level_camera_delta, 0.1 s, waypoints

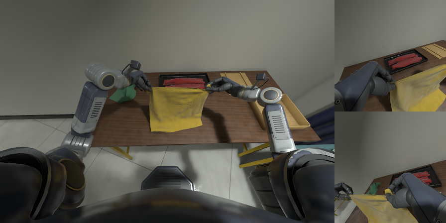R 201 403 395, -93 37 -1, -1 0 100, 0, tips 15 45 122, 21 55 125, 4 54 125, -13 50 122, -27 52 109. L -87 403 394, 51 86 0, 0 0 -100, 0, tips 14 -41 125, 22 -51 126, 3 -49 126, -13 -47 122, -28 -49 109. Base. Head 0 57. Camera 674, 0 84 54, 100 0 0

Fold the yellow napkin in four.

R500507509500500500500t501507498i500494497m500499498r500500500l500501500 L500507509500500503500t502484494i499509497m501505497r500499500l500499500 B500499500 E503497
